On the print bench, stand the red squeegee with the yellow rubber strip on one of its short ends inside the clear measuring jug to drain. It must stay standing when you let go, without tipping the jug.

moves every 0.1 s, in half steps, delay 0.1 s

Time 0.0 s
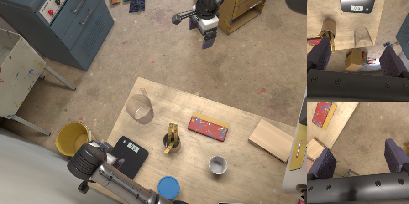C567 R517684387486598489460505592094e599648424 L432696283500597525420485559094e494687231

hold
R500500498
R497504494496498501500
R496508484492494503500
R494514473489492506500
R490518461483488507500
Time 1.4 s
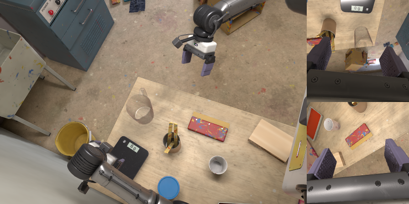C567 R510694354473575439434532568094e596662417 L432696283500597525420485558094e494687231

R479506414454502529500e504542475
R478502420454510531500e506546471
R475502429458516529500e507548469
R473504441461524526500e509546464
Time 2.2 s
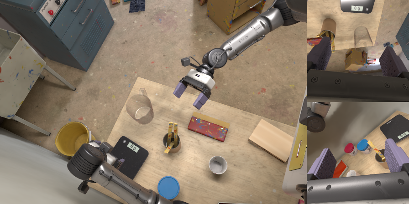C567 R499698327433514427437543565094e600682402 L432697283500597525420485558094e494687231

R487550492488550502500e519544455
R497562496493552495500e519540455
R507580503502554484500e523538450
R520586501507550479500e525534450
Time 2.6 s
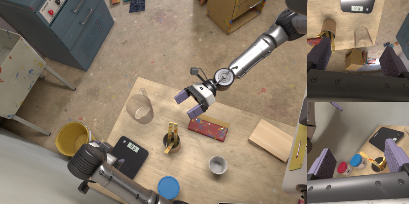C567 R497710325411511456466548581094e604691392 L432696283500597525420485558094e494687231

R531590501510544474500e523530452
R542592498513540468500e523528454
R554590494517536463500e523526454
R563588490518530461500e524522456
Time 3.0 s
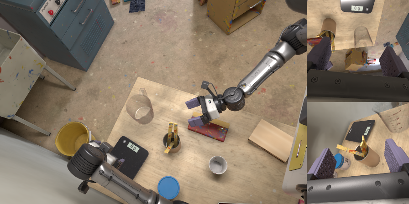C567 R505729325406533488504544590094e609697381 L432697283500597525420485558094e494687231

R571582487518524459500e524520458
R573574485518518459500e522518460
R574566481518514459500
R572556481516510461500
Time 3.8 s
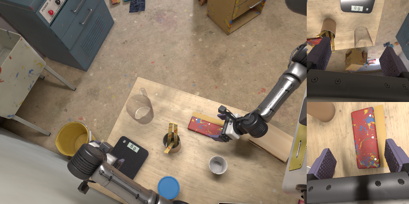C567 R535756318439577519538507592094e617702367 L432696282500597525420485558094e494687231

R533516489504502483500
R521508493502500490500
R508502497
R502502500
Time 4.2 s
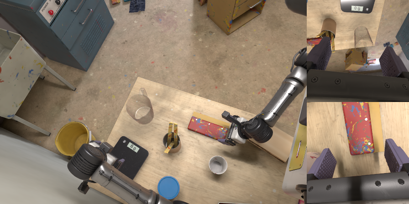C567 R541759316447582522539500592094e619703365 L432696283500597525420485558094e494687231

hold
hold
hold
R495510505
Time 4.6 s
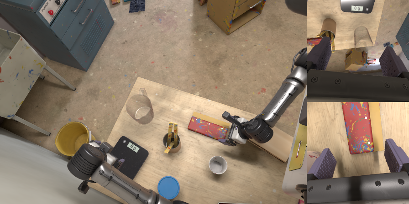C567 R541759316447582522539500592094e619703365 L432696283500597525420485558094e494687231

R489524508
R485542508502500500500
R485554506
R491552505
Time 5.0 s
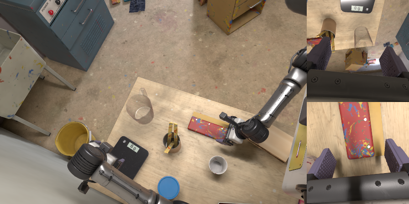C567 R538768317447582523539500592094e616704364 L432696283500597525420485558094e494687231

R497542505500502498500
R498530502
R498520498
R500510500
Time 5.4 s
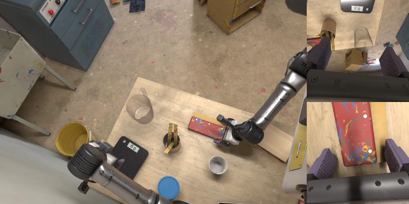C567 R538775318448582523540499592094e614705361 L432696282500597525420485558094e494687231

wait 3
R500502500498500500460
R500502500498500500460
R500502500500500500460
hold
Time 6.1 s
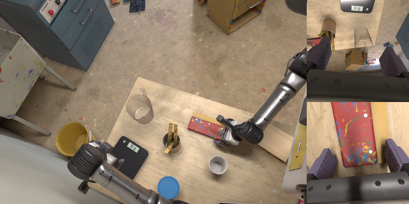C567 R538775318448582524540499592090e614705361 L432697283500597525420485558094e494687231

R500500498498498502460
R500500500498500502460
R500502502498500500460
R500502500498500500490
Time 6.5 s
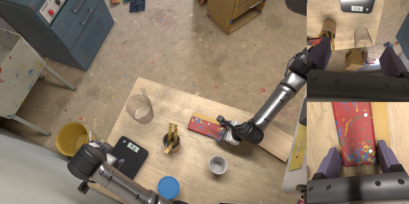C567 R538775318448582524540499592069e614705361 L432696283500597525420485558094e494687231

R500502500498500500490
R500502500500500500490
hold
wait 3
R502486500495500491500
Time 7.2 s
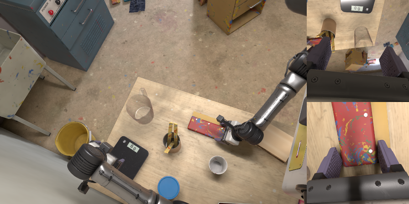C567 R538775318448582524540499592069e614705361 L432696283500597525420485558094e494687231

R502468502489500479500
R501446504482502464500
R501430506478506451500
R497422509476512445500
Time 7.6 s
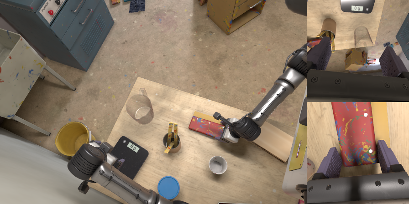C567 R539767318467593515541500591069e610703367 L432697283500597525420485558094e494687231

R492424515472518446500
R485434522470526448500
R478442530471534452500e463502493
R467450535469542458500
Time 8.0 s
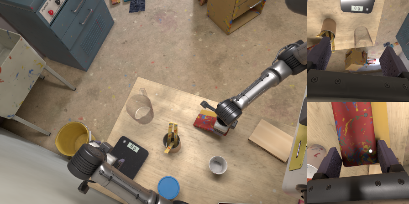C567 R537752322508600495555500583069e601703368 L432696283500597525420485558094e494687231

R458454541468548464500
R447448548469552470500e457490523
R437438550468554476500e449474554
R425428554469554480500e448462573
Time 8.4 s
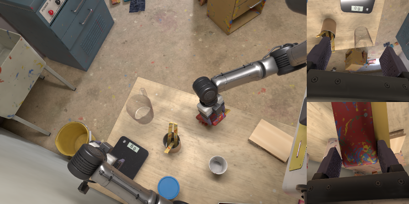C567 R527741331526590465582499558069e592701372 L432697282500597525420485558094e494687231

R417422551469554484500e451462562
R410418546470554490500e456474533
R405418543473554494500
R402420537475554498500
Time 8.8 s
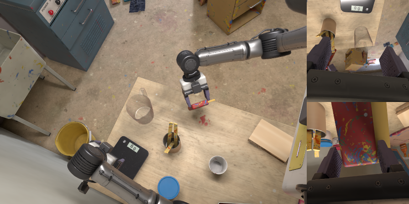C567 R508723342514576437598499520069e581695381 L432696283500597525420485558094e494687231

R396422532478556499500
R391428527482556501500
R384436522484558504500
R375450517487560506500
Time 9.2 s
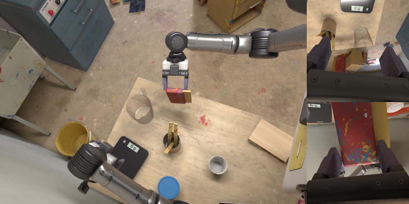C567 R485707349484565426598499478069e571693378 L432697283500597525420485558094e494687231

R370468511489560506500
R371486503493560505500e440496450
R382500497497556505500e445496446
R410504495498542502500e455494458
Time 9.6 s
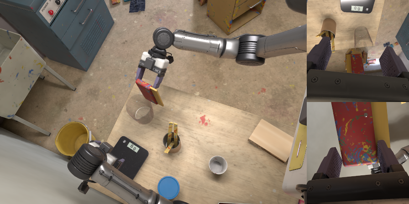C567 R457701351450558436579499438069e558692368 L432697283500597525420485558094e494687231

R441504497500526502500
R469502499502514502500
hold
hold
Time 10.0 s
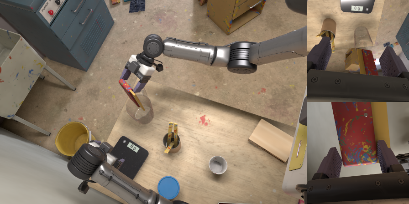C567 R446702350439557445566499425069e554691365 L432696283500597525420485558094e494687231

hold
R500516500
R500534498
R502556498
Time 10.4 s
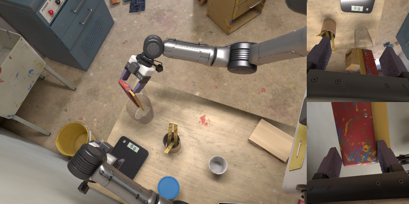C567 R446704350439558446567500425069e554691364 L432696283500597525420485558094e494687231

R502572500
R502582500
R500582500
R500580500
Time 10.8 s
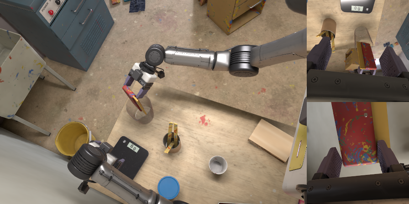C567 R446720350439557445567500426069e555693361 L432697283500597525420485558094e494687231

R500572502
R500554502
R500536502
R500526502
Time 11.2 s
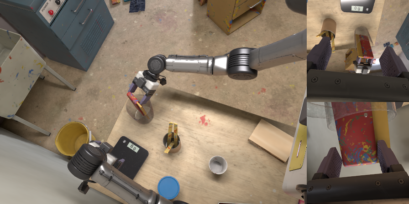C567 R446734350439557445567500426069e553692359 L432697282500597525420485558094e494687231

R502524502
hold
hold
R504524499504502497519
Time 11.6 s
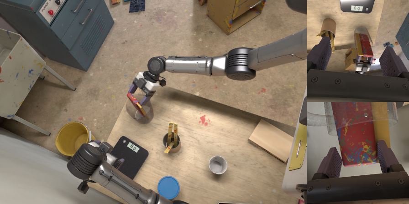C567 R446735350438555444567499426069e552692359 L432696283500597525420485558094e494687231

hold
hold
R506524499505500495500
hold
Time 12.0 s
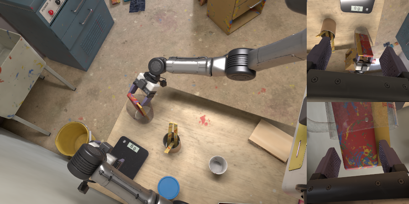C567 R446739350439556445567499425084e552692359 L433697282500597525420485558094e494687231

hold
hold
hold
hold
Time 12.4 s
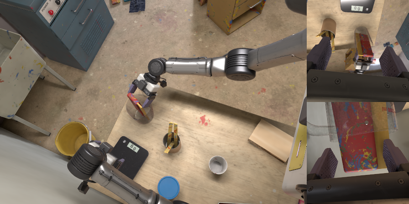C567 R446738350439557445567500426088e552692359 L432696283500597525420485558094e494687231

R512492510
R524484523
R538472537
R547458542
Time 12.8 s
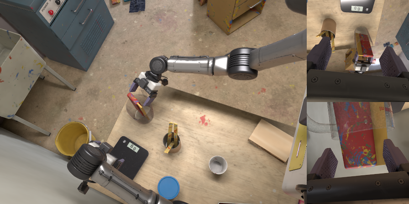C567 R450736353439558445567500426088e557694362 L432696283500597525420485558094e494687231

R549448545
R547446542
R533456531
R521468519
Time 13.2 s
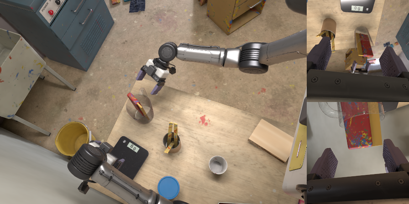C567 R460725363439558445567500426088e568696369 L432696283500597525420485558094e494687231

R509484509
hold
R500500500
hold
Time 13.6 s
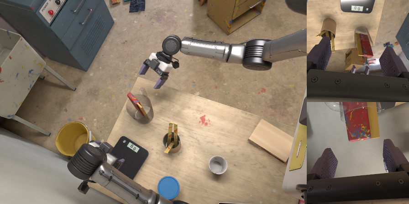C567 R462722364439558445567500426088e569696370 L432696283500597525420485558094e494687231

hold
hold
hold
hold
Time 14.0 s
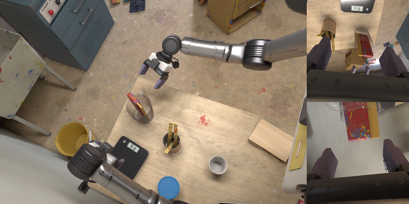C567 R462722364439557445567500426088e569696370 L432696283500597525420485558094e494687231

hold
hold
hold
hold
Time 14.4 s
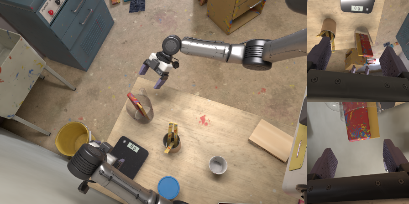C567 R462722364439557445567500426088e569696370 L432696283500597525420485558094e494687231

done
